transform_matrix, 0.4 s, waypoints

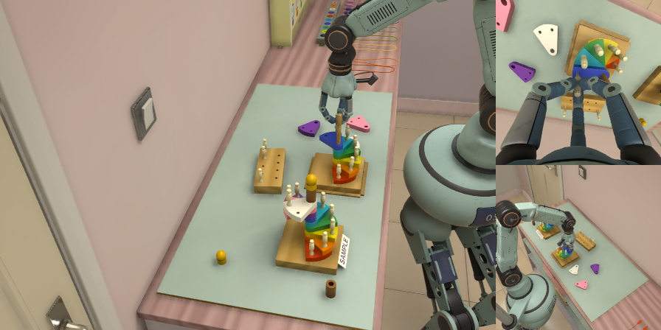R -269 -344 175, 0 0 -100, 67 -74 0, 6, tips 0 -11 146, 8 5 146, -11 6 146. Base. Camera 797 -948 978, -75 23 -62, 35 94 -7
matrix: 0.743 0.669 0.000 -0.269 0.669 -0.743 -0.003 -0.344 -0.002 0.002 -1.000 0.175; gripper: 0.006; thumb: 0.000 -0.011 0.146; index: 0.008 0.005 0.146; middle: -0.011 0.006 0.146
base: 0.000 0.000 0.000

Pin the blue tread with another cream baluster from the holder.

matrix: 0.743 0.669 0.001 -0.269 0.669 -0.743 -0.002 -0.345 0.000 0.002 -1.000 0.156; gripper: 0.000; thumb: 0.000 0.003 0.139; index: -0.008 -0.005 0.135; middle: 0.006 -0.004 0.135
